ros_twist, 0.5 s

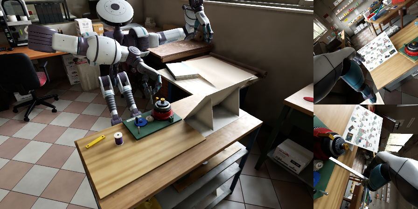R 703 -30 251, 73 -42 -54, 49 87 -2, 5, tips 21 44 153, 29 68 154, 5 69 154. L 476 484 423, 0 0 -100, -100 0 0, 119, tips 21 14 152, 30 -130 154, 6 -130 154. Base. Camera 1467 -424 746, -72 41 -56, 49 87 0

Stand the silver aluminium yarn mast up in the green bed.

right_twist: {linear: {x: 0.054, y: 0.103, z: 0.071}, angular: {x: -0.17, y: -0.47, z: 0.52}}
right_gripper: {position: 0.000}
right_thumb: {thumb_x: -0.003, thumb_y: 0.000, thumb_z: 0.000}
right_index: {index_x: 0.000, index_y: 0.000, index_z: 0.000}
right_middle: {middle_x: 0.000, middle_y: 0.000, middle_z: 0.000}
left_twist: {linear: {x: 0.000, y: 0.000, z: 0.000}, angular: {x: 0.00, y: 0.00, z: 0.00}}
left_gripper: {position: 0.119}
left_thumb: {thumb_x: 0.000, thumb_y: 0.000, thumb_z: 0.000}
left_index: {index_x: 0.000, index_y: 0.000, index_z: 0.000}
left_middle: {middle_x: 0.000, middle_y: 0.000, middle_z: 0.000}
cmd_vel: {linear: {x: 0.000, y: 0.000}, angular: {z: 0.000}}
